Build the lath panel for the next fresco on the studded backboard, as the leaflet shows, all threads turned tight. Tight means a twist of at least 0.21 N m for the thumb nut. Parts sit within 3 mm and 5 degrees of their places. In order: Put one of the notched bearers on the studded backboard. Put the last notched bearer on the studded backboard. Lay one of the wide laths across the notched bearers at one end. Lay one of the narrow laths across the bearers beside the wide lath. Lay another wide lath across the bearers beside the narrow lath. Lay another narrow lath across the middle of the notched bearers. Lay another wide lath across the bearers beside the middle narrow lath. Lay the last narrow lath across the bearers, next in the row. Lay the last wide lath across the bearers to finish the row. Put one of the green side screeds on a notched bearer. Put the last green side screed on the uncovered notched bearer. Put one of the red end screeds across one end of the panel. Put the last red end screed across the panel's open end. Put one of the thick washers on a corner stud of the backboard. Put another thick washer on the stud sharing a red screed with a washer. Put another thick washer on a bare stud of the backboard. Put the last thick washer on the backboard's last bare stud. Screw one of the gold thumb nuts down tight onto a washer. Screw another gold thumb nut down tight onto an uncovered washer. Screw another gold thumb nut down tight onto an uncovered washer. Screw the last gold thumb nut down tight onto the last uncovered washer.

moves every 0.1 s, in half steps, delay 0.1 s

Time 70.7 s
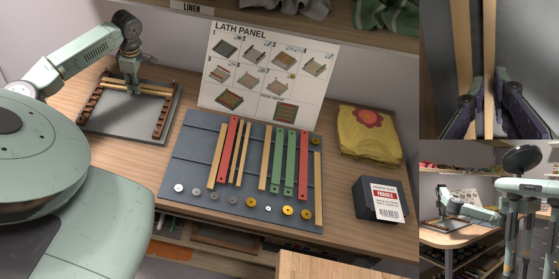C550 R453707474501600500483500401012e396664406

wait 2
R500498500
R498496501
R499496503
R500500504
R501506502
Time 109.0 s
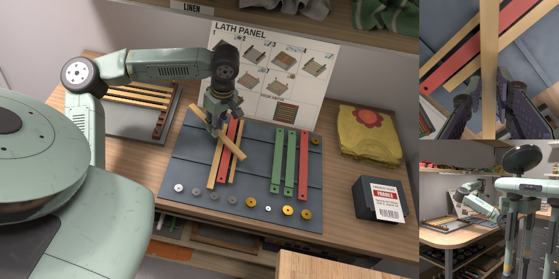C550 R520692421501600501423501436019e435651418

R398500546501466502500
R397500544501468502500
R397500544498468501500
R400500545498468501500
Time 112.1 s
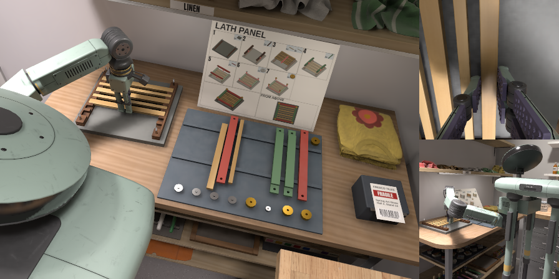C550 R449708452500600500483500401019e383665394

hold
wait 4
R500500500500500500510
hold
hold
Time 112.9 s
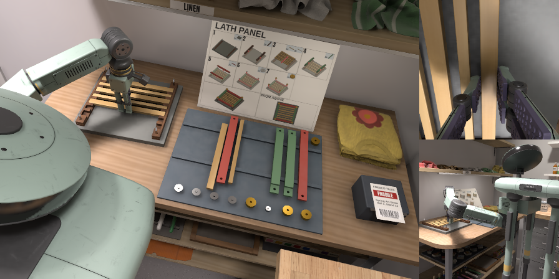C550 R449708452500600500483500401026e383665394

hold
hold
R501500502500500500493
hold
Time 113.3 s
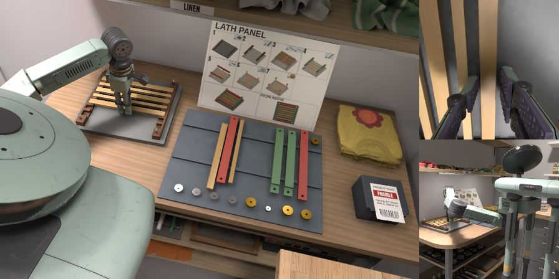C550 R449708452500600500483500401029e383665394

hold
hold
hold
R499486498
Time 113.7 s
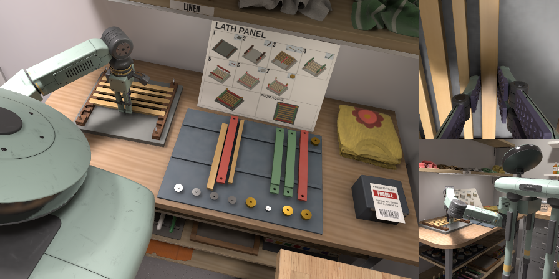C550 R449708453500600500483500401022e383665394

R500470500500498500500
R506452500500494500500
R518444497500486500497
R546448492500476500500
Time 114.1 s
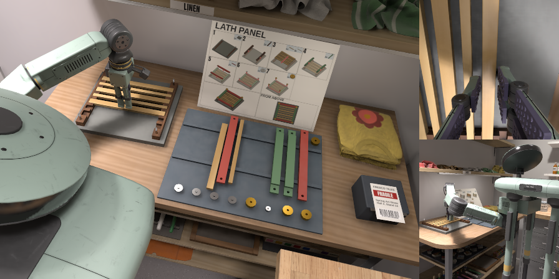C550 R450700452500600500486500401022e384661394

R573458489500468500500
R594474487500460500500
R604490485500456500500
R606498485500452500500e564482541
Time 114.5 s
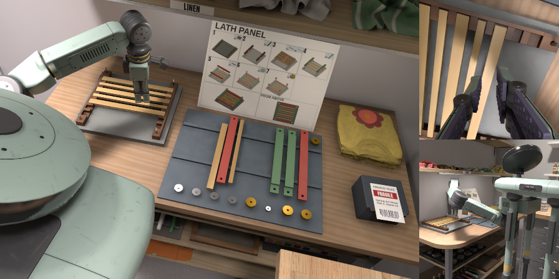C550 R467693450500600500512500401019e393653399

R608500484500450500500e568496546
R609502486502448499500e571496542
R606500485502448499500e576502542
R604498485501448497500e578500537
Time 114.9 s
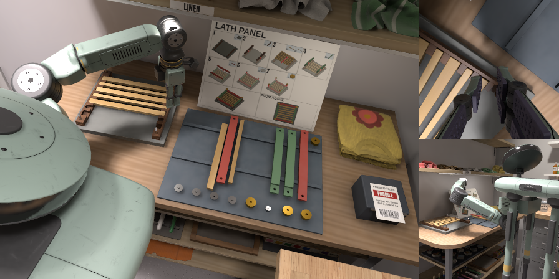C550 R493692446499600500552501414019e413650410

R604502485499448498500e583504535
R608500484499448498500e589506533
R610500483502448499500e592498523
R606500485502450499500
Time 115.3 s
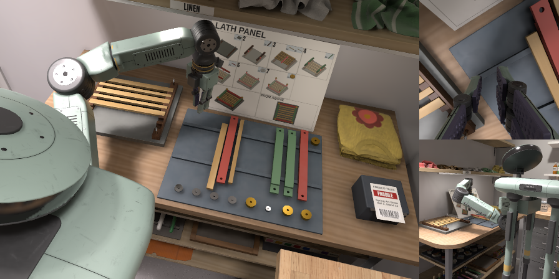C550 R513692444500600500577500436019e427651416

R604500485502454499500e593500512
R599502488501458497500e590516513
R591504489499464498500e585514506
R573506489500470500500
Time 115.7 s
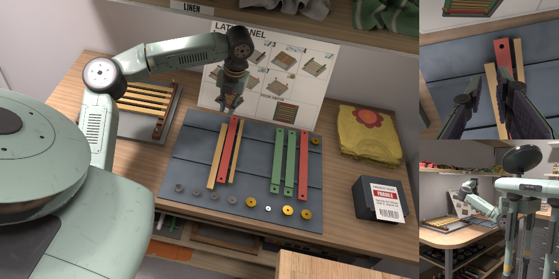C550 R535693441500600500594500465019e447651419

R557508492502478499500
R539512495502486499500
R523514497501492497500
R511510500
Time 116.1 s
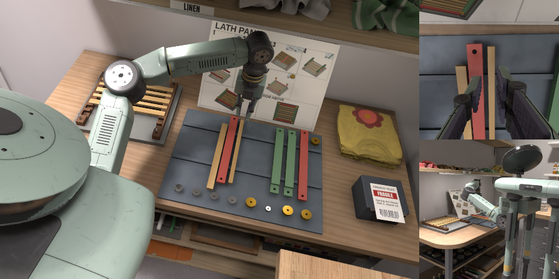C550 R546695439499600500598501479019e460652418

R503502501500498500500
R498500501
hold
R499500498
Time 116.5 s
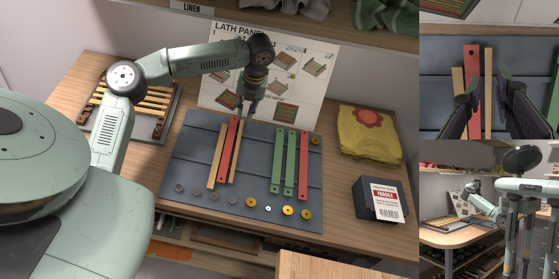C550 R547696439500600500598500480019e461652418

R499504487
R498510473
R493516455
R491522441
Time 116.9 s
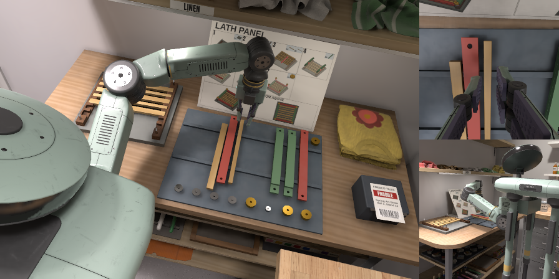C550 R546698433500600500598500480019e458652418

R492528432e479510506
R491530430e485530515
R492532438e489532515
R494534453
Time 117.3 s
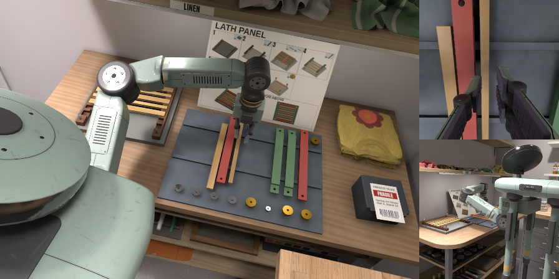C550 R544703421500600501598500480019e455654420

R496528474
R499522487
R498512496
R497504499
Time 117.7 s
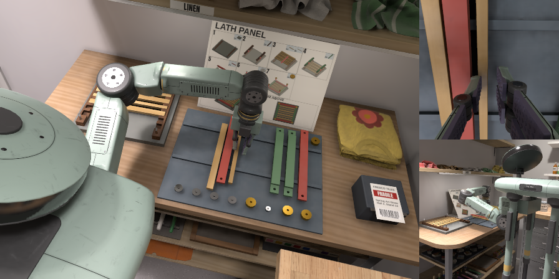C550 R544709415500600500598500480019e454657421

R494500500
R492500501
R492500501
R492500501
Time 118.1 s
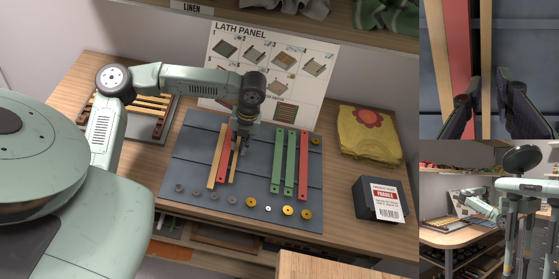C550 R542709416500600500598500480019e453658421

hold
hold
R503500501
R504502500
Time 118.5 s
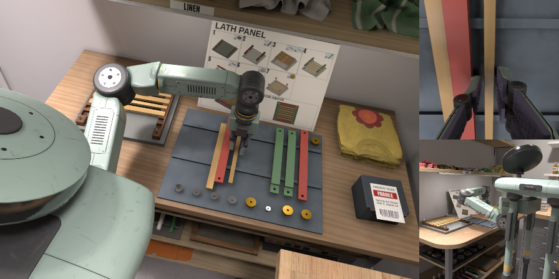C550 R542709416500600500598500480019e452658421

R502506499
R500508500
R500508500
R500508500
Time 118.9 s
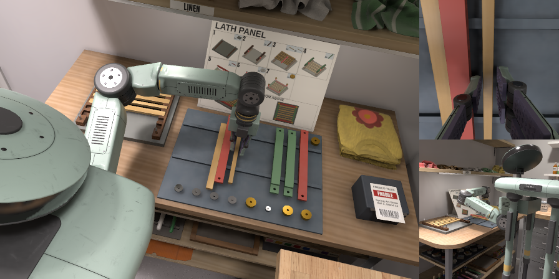C550 R542710416500600500598500480019e452658422

hold
hold
hold
R500500500500500500481
R498500501
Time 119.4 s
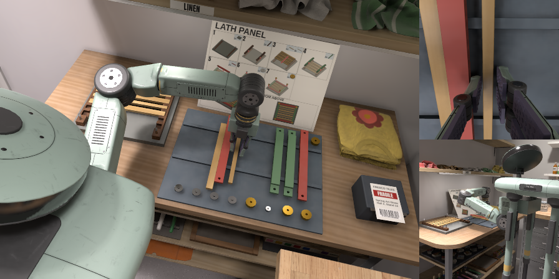C550 R542711416500600500598500480019e452659422

hold
R498498501
hold
hold
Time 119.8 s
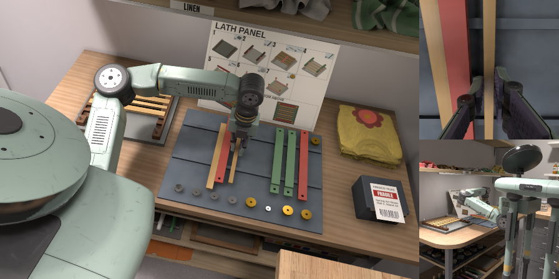C550 R542711416500600500598500480013e452659422

hold
hold
R500486500
R500468500500502500500
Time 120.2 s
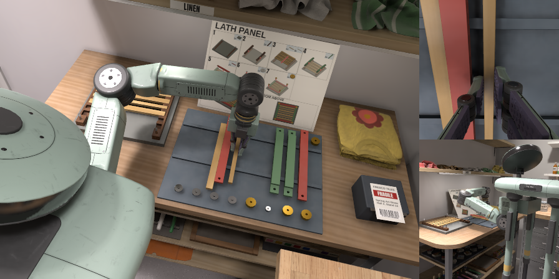C550 R542711416500600500598500480012e452658422

R494446500500508500500
R484434504500514500500
R458434513500524500500
R429444522500536500500
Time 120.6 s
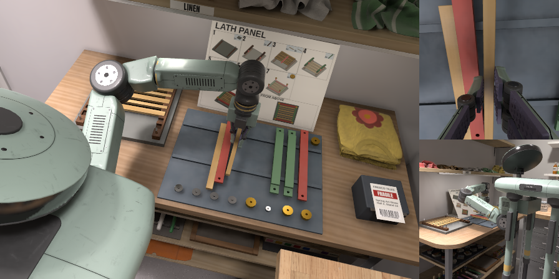C550 R539699416500600500596500473012e451654420

R406466530500544500500
R397488533500548500500
R390500537499552503500e405538500
R388502537499552503500e404526487
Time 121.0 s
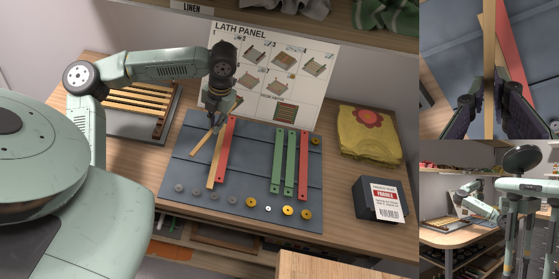C550 R516692424501600500579500439012e429658419

R390502537499554503500e402504471
R389500535501556502500e399494459
R391500534501556502500e408504460
R391500534501554502500e412504454
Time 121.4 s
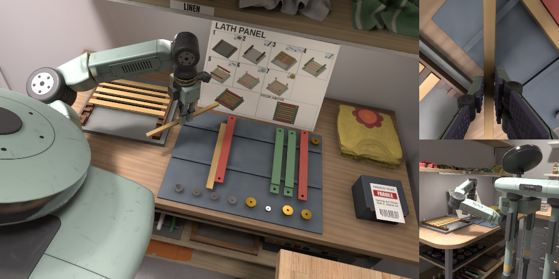C550 R492693431500600501549500413012e408659412

R391500534498554501500e418496447
R389500535498554501500e423498445
R390500537500552500500e430502444
R391502536501548502500e439504447
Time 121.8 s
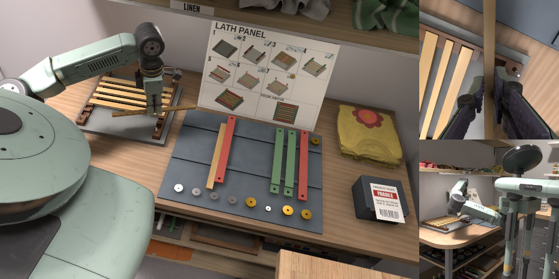C550 R472693438501600500516500401012e395659403

R397510533501542502500e448498448
R412522527501536502500e455502454
R437534521501526502500e466516471
R464544513500514500500e479524487
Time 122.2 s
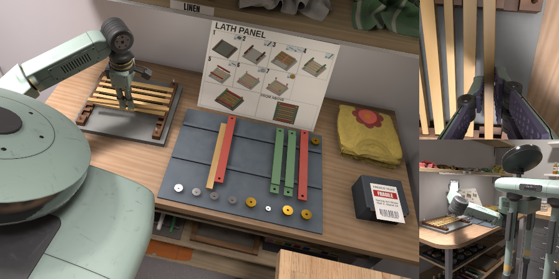C550 R450697444501600500486500401012e381661391

R485540506e487522495
R496530500
R502514499
R500504500
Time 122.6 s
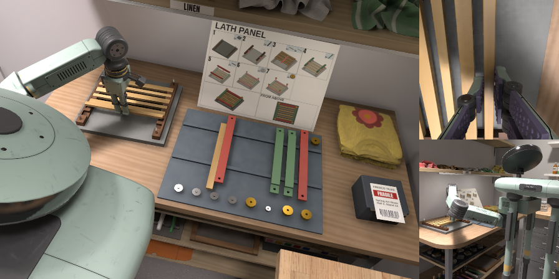C550 R448703445500600500483500401012e380664390

R500500500
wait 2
R500502500
R500504500
R500508500
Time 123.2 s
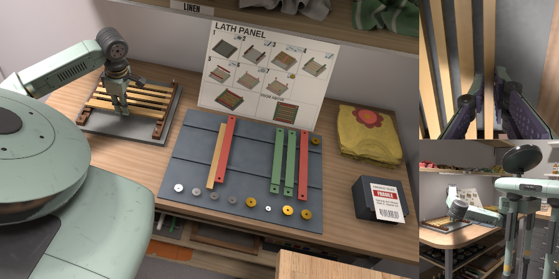C550 R448704445500600500484500401012e379665390

R500510500
R500512500
R500510500
R502512499
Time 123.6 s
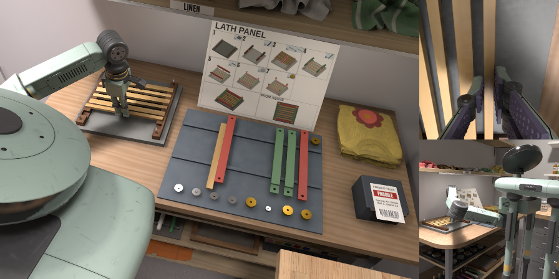C550 R448706445500600500483500401012e379666390

R502514499
R500514500
R498510501
hold
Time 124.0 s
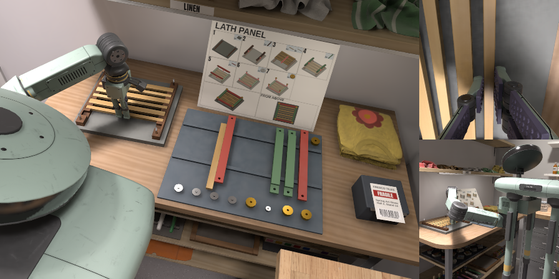C550 R448708445501600500483500401012e379667390

R500500500500500500500
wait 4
R500500500501500502500
R500500500501500502510
hold
hold
hold
R500500500501500502503
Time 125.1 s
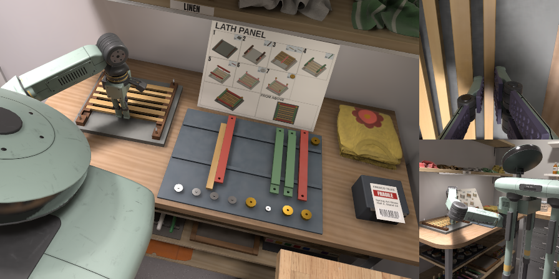C550 R448708445501600500483500401012e379667390

hold
hold
hold
R500486500
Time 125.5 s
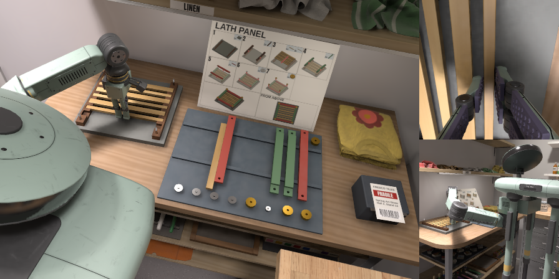C550 R448708445500600501483501401015e379667390

R500472500
R506456500500492500500
R516446498500484500510
R543446493498474501500
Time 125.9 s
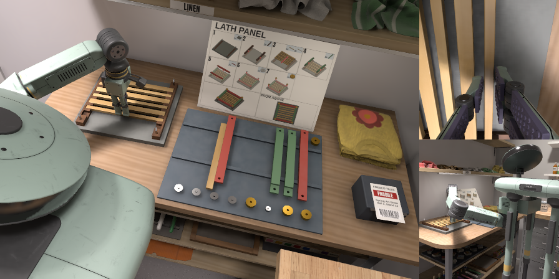C550 R449702445500600501485501401015e380664390

R567456490500464500500
R588472488500454500500
R600488485500448500500
R602498486500446500500e564472541
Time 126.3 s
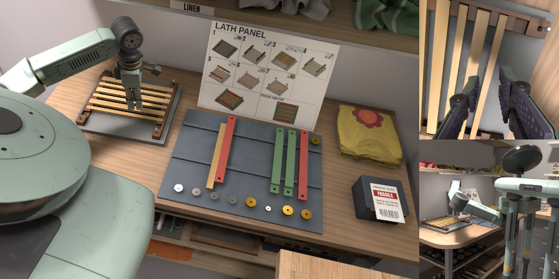C550 R464693443500600500516500401025e392651397

R604500485500444500500e566488546
R606500485501440497500e571498551
R604500485501440497500e573498546
R602500486499440498500e576502544
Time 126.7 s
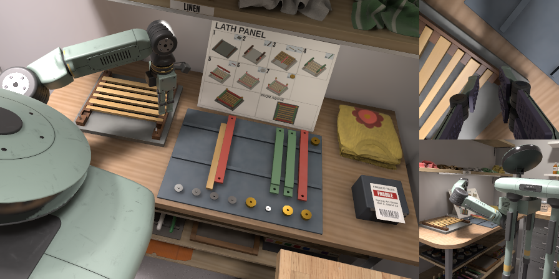C550 R484692440500600500551500414025e403650405

R602500486500442500500e581502540
R603502484500442500500e587506538
R602502484502446499500e587508533
R596502487501452497500e583500522
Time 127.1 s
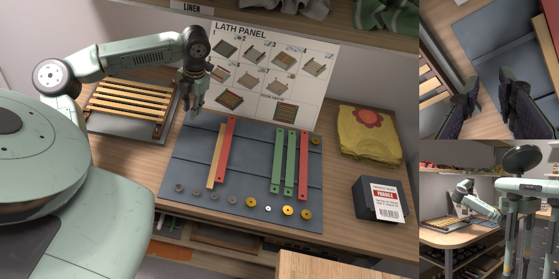C550 R509693437499600500585500447025e426650415

R586502489501458497500e577502518
R572504490502466499500e566516518
R557510492500476500500e551516514
R537514496500484500500
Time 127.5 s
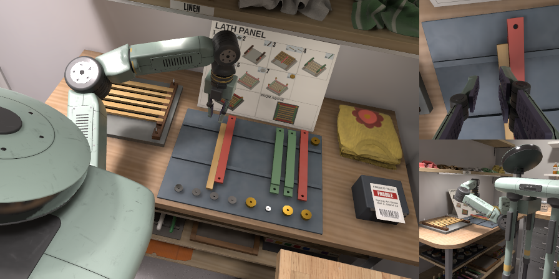C550 R525693434500600500596500471025e438651418

R520512496501490497500
R508508499501494497500
hold
hold
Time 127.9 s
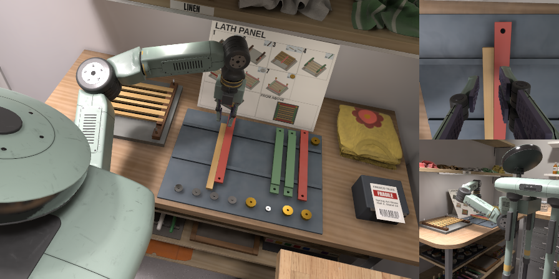C550 R531696434500600500598500480025e443652419

hold
R495504487
R489510472
R483516457
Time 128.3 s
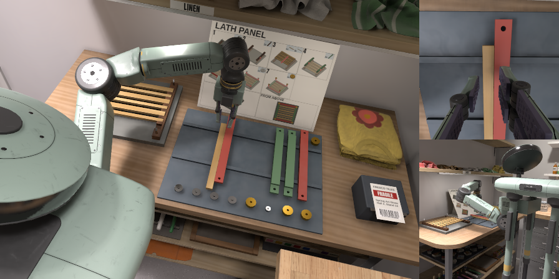C550 R530697431500600500598500480025e441652419

R476520447
R473526435
R472530432498498501500
R477532443e477512501
